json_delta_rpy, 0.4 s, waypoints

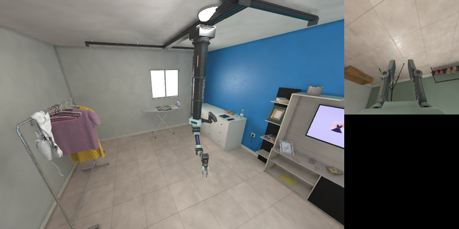R 367 -517 781, 18 -25 -95, 82 57 0, 31. Base. Camera 652 -1537 1938, -55 76 -36, 81 58 -2

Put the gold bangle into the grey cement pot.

{"arm": {"position": {"x": -1.4, "y": -1.2, "z": 0.5}, "rotation": {"roll": -0.1, "pitch": -0.2, "yaw": 0.2}}, "base": {"forward": 37.0, "left": 20.0, "turn_left": 3.3}}
